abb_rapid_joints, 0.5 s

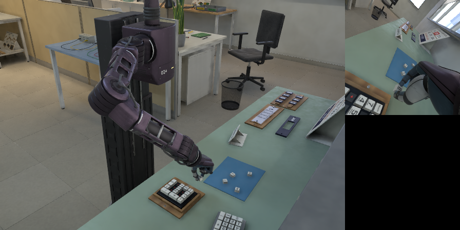R joints 83 66 -125 103 126 -24 -72, 399 -220 843, 2 3 -100, 29 96 3, 5, tips 13 27 105, 13 52 105, 5 37 60, -8 34 53, -18 34 48. Torso joints 712. Base. Camera 735 -940 1502, -47 75 -47, 85 53 1
MoveAbsJ [83.2,65.6,-124.9,102.5,125.5,-24.1,-71.9], vmax, fine, tool0;
g_MoveTo 4.7;
Set_thumb [12.6,27.2,104.7];
Set_index [12.9,52.1,105.0];
Set_middle [5.2,36.8,59.6];
Set_ring [-8.1,34.5,52.7];
Set_little [-17.9,33.6,47.7];
Set_torso [711.9];
Set_base [0.0,0.0,0.0];

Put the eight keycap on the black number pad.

MoveAbsJ [72.4,71.8,-117.1,97.4,133.2,-34.2,-94.4], vmax, fine, tool0;
g_MoveTo 0.0;
Set_thumb [12.8,30.2,103.4];
Set_index [12.9,49.5,104.4];
Set_middle [5.2,36.7,59.9];
Set_ring [-8.1,34.0,53.0];
Set_little [-17.7,33.6,47.6];
Set_base [0.0,-0.1,0.0];
